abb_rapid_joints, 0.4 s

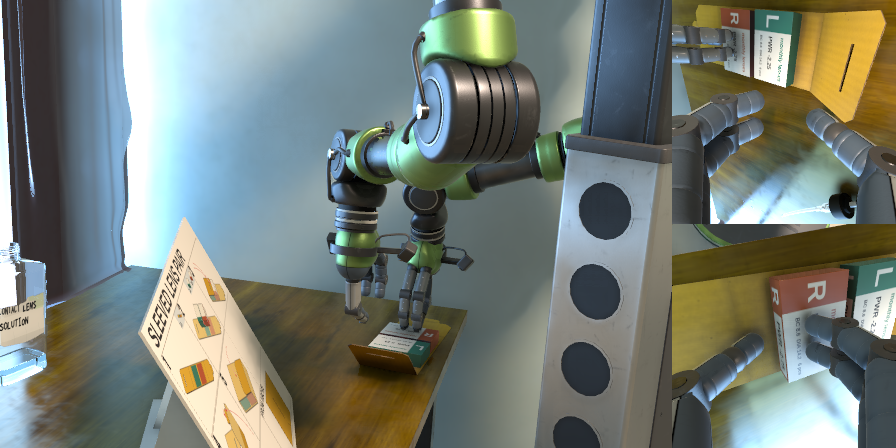R joints -26 -11 81 -18 -71 -85, 322 -81 779, -17 34 -92, -42 82 38, 31, tips 0 -24 146, 12 24 146, -12 24 146. L joints -25 -30 109 -5 -86 -37, 267 93 868, 24 -48 -85, -39 75 -53, 32, tips 0 26 146, 12 -23 146, -12 -23 146. Torso joints 795. Base. Camera -575 942 1272, 71 -66 -23, -67 -74 4
T_ROB_R: MoveAbsJ [-25.8,-10.6,81.2,-18.4,-71.0,-85.4], vmax, fine, tool0;
T_ROB_R: g_MoveTo 31.2;
T_ROB_R: Set_thumb [0.0,-24.3,145.5];
T_ROB_R: Set_index [11.5,23.9,146.4];
T_ROB_R: Set_middle [-11.5,24.0,146.5];
T_ROB_L: MoveAbsJ [-25.2,-29.7,109.4,-4.6,-86.1,-37.0], vmax, fine, tool0;
T_ROB_L: g_MoveTo 32.4;
T_ROB_L: Set_thumb [0.0,26.3,146.4];
T_ROB_L: Set_index [11.5,-23.2,146.5];
T_ROB_L: Set_middle [-11.5,-23.2,146.4];
Set_torso [794.9];
Set_base [0.0,0.0,0.0];

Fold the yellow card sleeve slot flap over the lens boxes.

T_ROB_R: MoveAbsJ [-26.3,-10.4,80.5,-19.1,-70.7,-84.4], vmax, fine, tool0;
T_ROB_R: g_MoveTo 27.8;
T_ROB_R: Set_thumb [0.0,-23.9,145.2];
T_ROB_R: Set_index [11.5,19.9,147.4];
T_ROB_R: Set_middle [-11.5,20.1,146.7];
T_ROB_L: MoveAbsJ [-14.4,-32.1,103.1,-5.9,-76.4,-46.6], vmax, fine, tool0;
T_ROB_L: g_MoveTo 31.5;
T_ROB_L: Set_thumb [0.0,25.0,145.3];
T_ROB_L: Set_index [11.5,-23.1,146.2];
T_ROB_L: Set_middle [-11.5,-23.5,146.5];
